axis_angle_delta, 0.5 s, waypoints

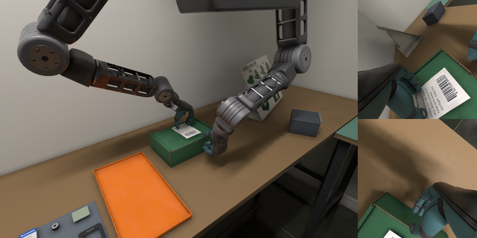R 52 51 77, 90 5 -43, -43 -4 -90, 22, tips 15 29 124, 24 64 125, 6 68 126, -10 40 66. L 200 60 91, 20 0 -98, -12 99 -2, 38, tips 15 -20 125, 23 -72 126, 6 -74 125, -10 -41 66. Base. Camera -447 462 513, 76 -45 -46, -53 -85 -4

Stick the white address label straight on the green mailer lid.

right position: 1.2 -0.3 -2.2; rotation: 0.25 0.97 0.02 0.2; gripper: 1.0; thumb: 0.0 0.2 0.1; index: 0.0 0.0 0.0; middle: 0.0 -0.2 0.0; ring: 0.0 0.0 -0.1
left position: -0.1 0.2 -0.6; rotation: 0.78 -0.12 0.62 0.5; gripper: 4.6; thumb: 0.0 0.3 0.0; index: 0.3 -1.1 0.1; middle: 0.0 0.1 0.0; ring: 0.0 0.0 0.0
base: 0.0 0.0 0.0
